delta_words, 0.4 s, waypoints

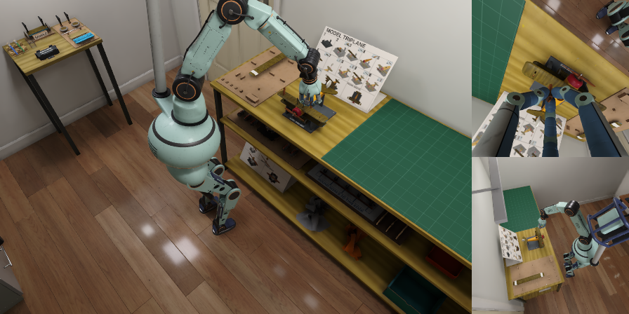R 285 1025 1152, 17 97 16, -70 0 71, 5, tips 0 -10 147, 9 5 146, -9 6 146. Base. Camera 2016, -3 77 64, 100 4 0

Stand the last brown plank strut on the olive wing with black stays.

R right 36 down 32 near 17 tipaway 1 cw 1 tipright 2 close 5t500505497i493496496m506496496
